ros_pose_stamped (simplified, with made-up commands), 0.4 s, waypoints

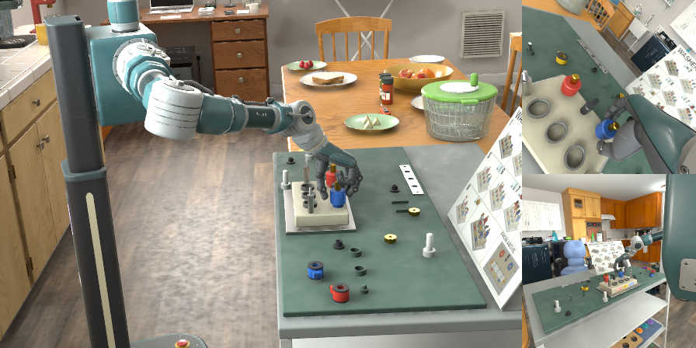R 434 -382 887, -1 0 -100, 100 -1 -1, 42, tips 15 18 124, 24 75 125, 6 75 126, -10 41 66, -21 40 58. Base. Camera -216 -1800 1548, 29 88 -36, 94 -33 -5
pose: {position: {x: 0.4341, y: -0.3822, z: 0.8871}, orientation: {x: -0.712, y: -0.702, z: 0.005, w: 0.002}}
gripper: {position: 0.0421}
thumb: {thumb_x: 0.0148, thumb_y: 0.0182, thumb_z: 0.1244}
index: {index_x: 0.0241, index_y: 0.0754, index_z: 0.1254}
middle: {middle_x: 0.0065, middle_y: 0.0751, middle_z: 0.1256}
ring: {ring_x: -0.0100, ring_y: 0.0405, ring_z: 0.0656}
little: {little_x: -0.0214, little_y: 0.0404, little_z: 0.0581}
base: {forward: 0.0000, left: 0.0000, turn_left: 0.000}

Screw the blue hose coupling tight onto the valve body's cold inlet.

pose: {position: {x: 0.4350, y: -0.3832, z: 0.8879}, orientation: {x: -0.499, y: -0.866, z: -0.001, w: 0.003}}
gripper: {position: 0.0430}
thumb: {thumb_x: 0.0149, thumb_y: 0.0178, thumb_z: 0.1244}
index: {index_x: 0.0236, index_y: 0.0754, index_z: 0.1254}
ring: {ring_x: -0.0100, ring_y: 0.0406, ring_z: 0.0651}
little: {little_x: -0.0211, little_y: 0.0390, little_z: 0.0592}
